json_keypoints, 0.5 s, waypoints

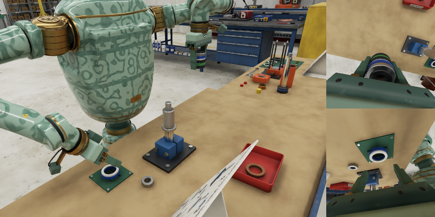R 302 -272 72, 0 62 -79, -100 0 -1, 72. L 344 164 266, 0 0 -100, 1 -100 0, 56. Base. Camera 787 -565 510, -58 67 -46, 77 64 -4
{"right": {"points": [302.0, -345.9, 167.0, 348.5, -271.8, 72.8, 256.4, -272.2, 72.0]}, "left": {"points": [344.4, 163.8, 386.2, 344.6, 126.1, 266.1, 343.8, 202.4, 266.4]}, "base": [0.0, 0.0, 0.000]}

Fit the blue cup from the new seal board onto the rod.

{"right": {"points": [301.4, -349.3, 121.3, 347.6, -275.4, 26.8, 255.5, -275.8, 26.4]}, "left": {"points": [344.2, 163.9, 387.1, 344.3, 131.3, 267.0, 343.6, 197.5, 267.2]}, "base": [0.1, -0.1, 0.000]}
